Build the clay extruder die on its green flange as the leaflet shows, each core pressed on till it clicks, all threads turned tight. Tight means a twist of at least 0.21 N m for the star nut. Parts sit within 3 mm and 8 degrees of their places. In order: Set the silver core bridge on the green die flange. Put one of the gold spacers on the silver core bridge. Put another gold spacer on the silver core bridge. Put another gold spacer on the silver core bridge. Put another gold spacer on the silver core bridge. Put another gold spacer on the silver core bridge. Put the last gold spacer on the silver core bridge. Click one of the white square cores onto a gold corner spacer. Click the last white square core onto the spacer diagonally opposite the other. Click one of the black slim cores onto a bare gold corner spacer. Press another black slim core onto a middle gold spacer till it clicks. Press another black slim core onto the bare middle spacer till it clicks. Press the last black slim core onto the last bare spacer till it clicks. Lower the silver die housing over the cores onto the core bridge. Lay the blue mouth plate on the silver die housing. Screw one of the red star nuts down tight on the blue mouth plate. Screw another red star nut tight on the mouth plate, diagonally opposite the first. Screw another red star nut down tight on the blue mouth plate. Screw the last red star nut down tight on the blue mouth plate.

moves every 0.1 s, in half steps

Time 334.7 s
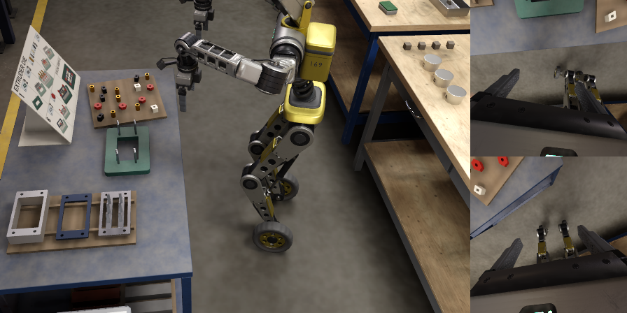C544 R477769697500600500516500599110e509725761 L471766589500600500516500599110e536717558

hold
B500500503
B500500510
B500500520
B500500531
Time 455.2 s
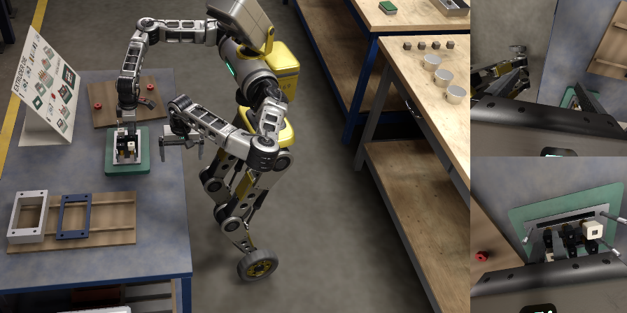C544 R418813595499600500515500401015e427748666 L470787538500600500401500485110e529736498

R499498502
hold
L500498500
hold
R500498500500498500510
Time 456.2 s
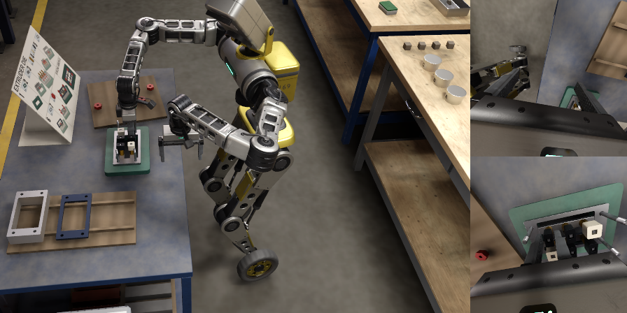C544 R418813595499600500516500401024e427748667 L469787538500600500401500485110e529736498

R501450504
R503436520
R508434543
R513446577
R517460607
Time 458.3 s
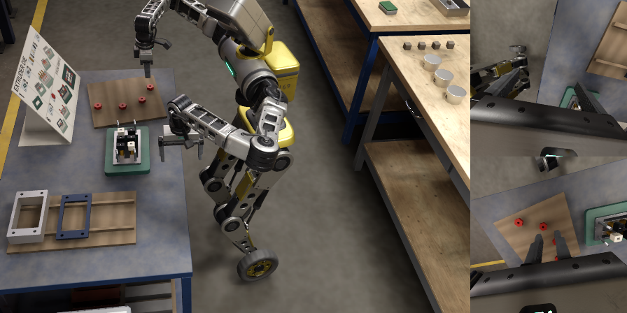C544 R427786651500600500516500401024e444739720 L470787538500600500401500485110e529736498

B500500492
B500500485
B500500479
R501500502 B500500473
B500500467
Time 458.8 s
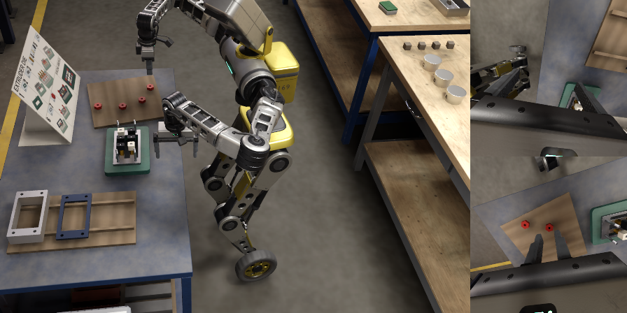C544 R429786657500600500510500401024e450739726 L464787542500600500400500491110e521736498

L498500501 B500500461
B500500456
R500500500500502500500 B500500451
L501500502 B500500446
R501500502 B500500441
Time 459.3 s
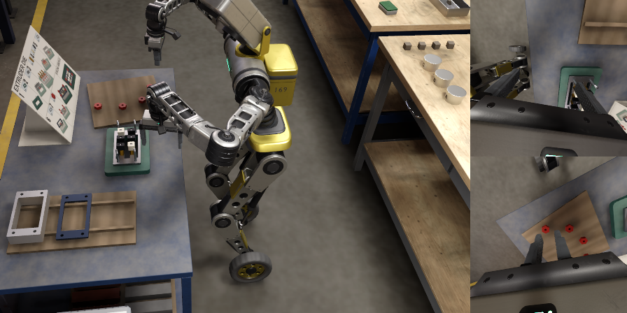C544 R434786672500600500494500400024e468739738 L452787553500600500400500506110e499736502

B500500436
B500500432
B500500429
B500500426
B500500422
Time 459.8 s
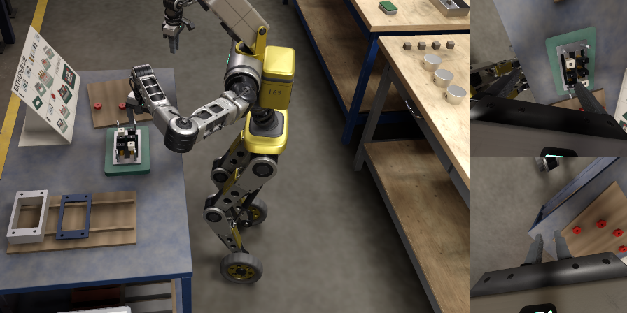C544 R451786698500600500467500406024e498739751 L435787578500600500406500533110e469736515

B500500419
B500500418
B500500416
L500500500 B500500414
B500500413
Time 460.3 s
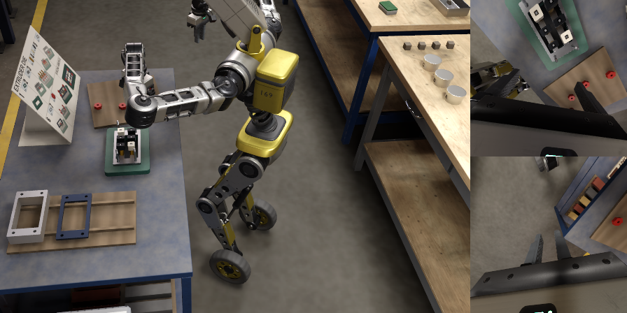C544 R473786717500600500442500418024e538739756 L426787607500600500418500558110e438736539

B500500413
L500500500 B500500414
B500500414
B500500415
B500500416
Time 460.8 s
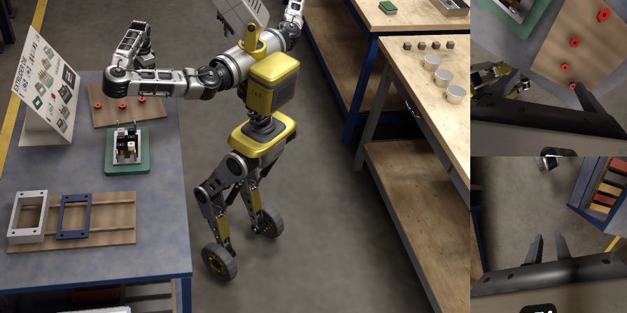C544 R505786731500600500419500441024e579739747 L425787642500600500441500581110e415736574

B500500417
B500500419
B500500422
B500500426
B500500429
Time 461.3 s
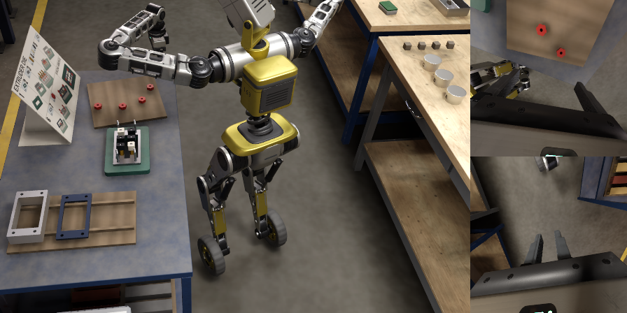C544 R538786735500600500405500467024e612739728 L434787673500600500468500595110e405736611

B500500433
B500500437
B500500441
B500500446
B500500451
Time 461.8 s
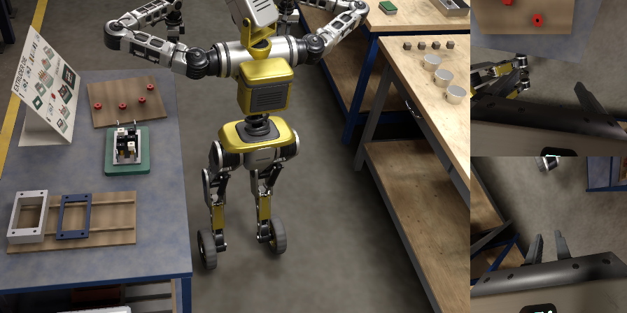C544 R565786730500600500400500493024e633739707 L450787697500600500493500600110e404736641

B500500456
R498500501 B500500462
L498500499 B500500468
B500500473
B500500479
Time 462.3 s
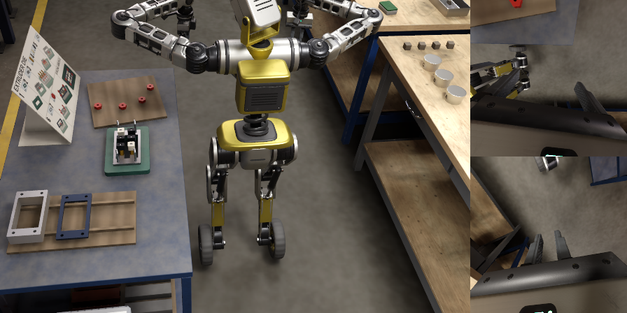C544 R579786724500600500400500506024e643739693 L460787707500600500507500600110e407736657

B500500486
R498500501 B500500492
hold
hold
hold
hold
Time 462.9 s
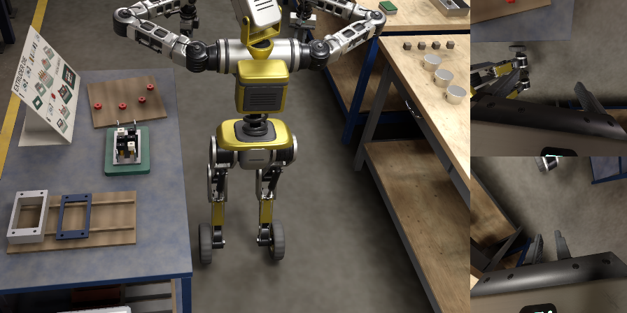C544 R581786723500600500400500509024e645739690 L462787709500600500510500600110e408736661

B500500507
B500500519
B500500527
R498500501 B500500522
R500500500 B498500509
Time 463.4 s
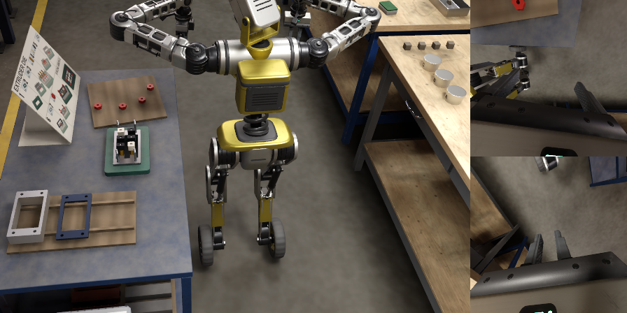C544 R575786726500600500400500503024e641739697 L457787705500600500503500600110e406736653

B491500500
B480500498
B468500500
B457500500
B448500500
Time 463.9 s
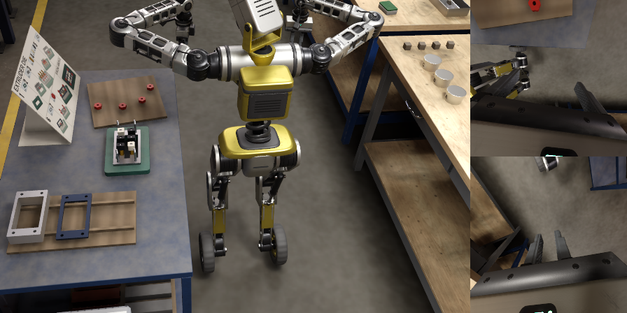C544 R577786716500600500400500503024e643739685 L459787695500600500503500600110e409736641

B442500500
B437500500
B434500500
B432500500
B433500500
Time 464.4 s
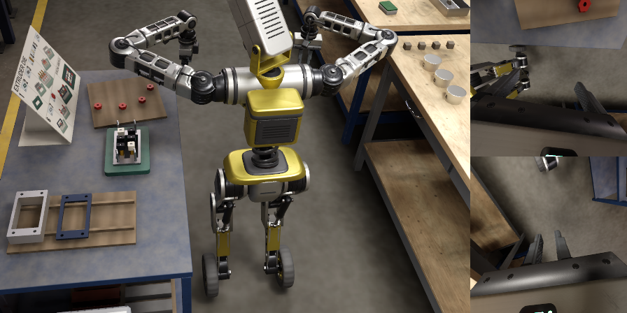C544 R583786684500600500400500503024e649739651 L464787663500600500503500600110e415736608

B436500500
B442500501
B449500501
B457500500
B467500499
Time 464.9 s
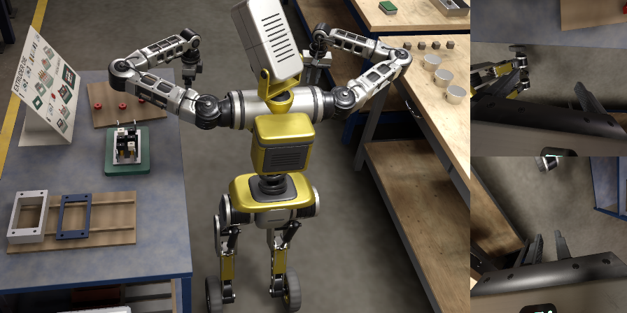C544 R588786651500600501400500503024e654739622 L470787629500600500503500600110e420736578

B478500500
B490500500
B498500507
B501500521
B500500539
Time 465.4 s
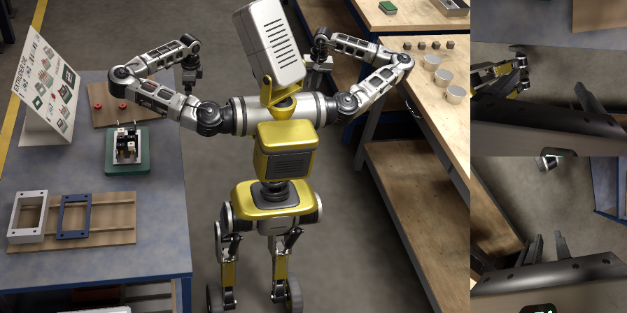C544 R588786646500600500400500501024e653739619 L470787623500600500502500600110e420736569

R498498499 L497500497 B499500553
B499500562
R498500501 B500500564
B500500560
B500500549
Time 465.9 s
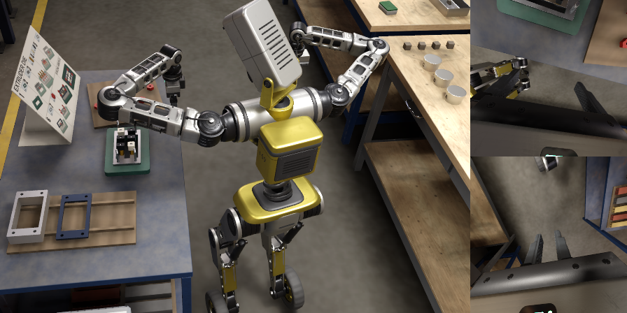C544 R564786653500600500402500479024e635739641 L455787603500600500479500598110e418736541

B499500533
B500500515
R504500501 L503500503
hold
hold
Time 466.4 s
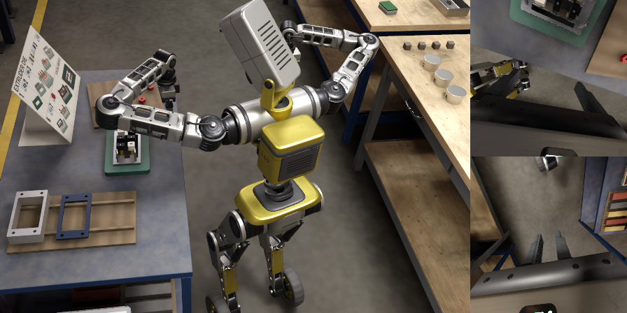C544 R558786654500600500404500473024e629739645 L452787598500600500473500596110e419736534

hold
hold
hold
L483502482500508500500
L460502459500520500500
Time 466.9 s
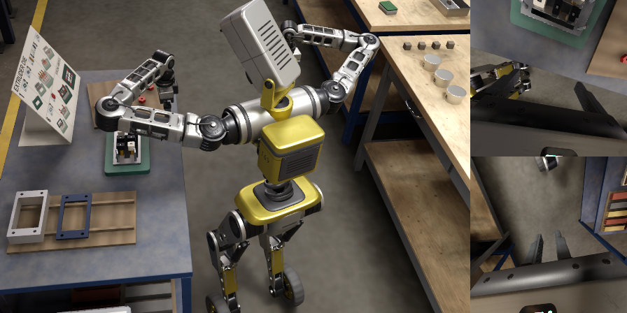C544 R558786654500600500404500473024e629739645 L449787595500600500477500597110e419737532

L437504436500530500500
L422504420500538500500
L414504412500542500500
L412506408500544500500
L411506408498544501500
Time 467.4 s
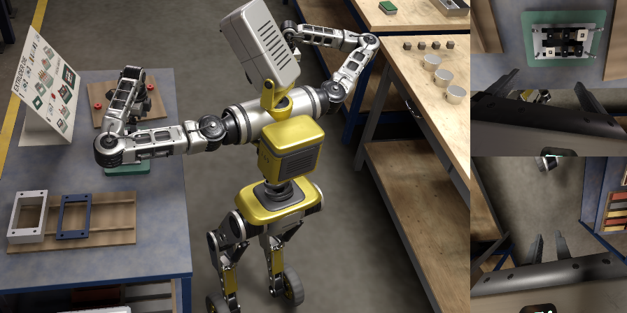C544 R558786654500600500404500473024e629739645 L428789573501600501514499599110e422747505

L411506408499544502500
L411506410499544502500
L411504410498544501500e535532447
L409504409498544501500e531530456
L409506409501544502500e528524465
